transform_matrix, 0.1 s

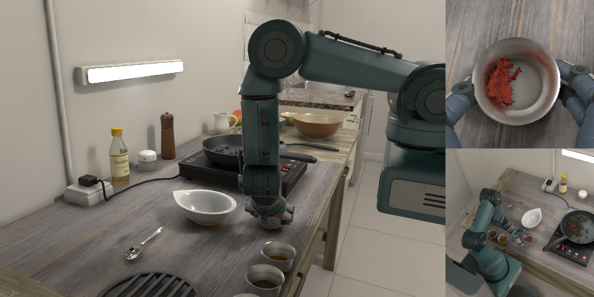R 376 20 25, 12 -71 -70, -99 -17 0, 54, tips 0 -37 122, 10 32 123, -10 30 123. Camera 159 744 426, 42 -86 -30, -90 -44 1
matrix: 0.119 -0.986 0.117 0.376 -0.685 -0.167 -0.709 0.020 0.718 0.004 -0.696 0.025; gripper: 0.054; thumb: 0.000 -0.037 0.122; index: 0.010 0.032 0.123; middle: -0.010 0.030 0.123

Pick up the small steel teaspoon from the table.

matrix: 0.121 -0.985 0.123 0.376 -0.684 -0.173 -0.708 0.020 0.719 0.002 -0.695 0.026; gripper: 0.055; thumb: 0.000 -0.039 0.122; index: 0.010 0.034 0.123; middle: -0.010 0.032 0.123
